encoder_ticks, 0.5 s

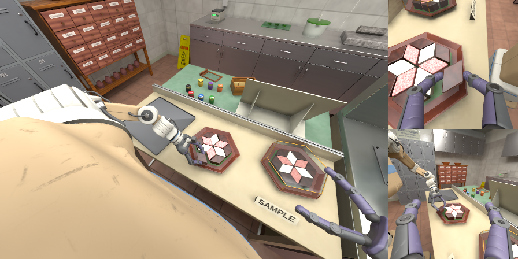R joints 8 38 -4 122 -60 20 138, 326 -109 299, 17 98 -7, 98 -17 -2, 126, tips 0 -74 146, 0 74 147. L joints 1 64 -36 119 -35 -10 131, 289 220 61, 31 -63 -71, -90 -44 0, 36, tips 0 27 146, 0 -26 147. Torso joints 619. Base. Head 44 52. Camera 68 53 631, 44 43 -79, 69 -72 0
2139,2484,2007,3431,1360,2277,3622,126,0,-74,146,0,74,147,2058,2773,1639,3404,1645,1938,3538,36,0,27,146,0,-26,147,619,0,0,2048,2547,2641

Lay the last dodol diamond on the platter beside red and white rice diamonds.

2139,2484,2007,3431,1360,2277,3622,126,0,-74,146,0,74,147,2050,2734,1621,3341,1662,1950,3479,21,0,26,146,0,-24,147,619,0,0,2048,2547,2641
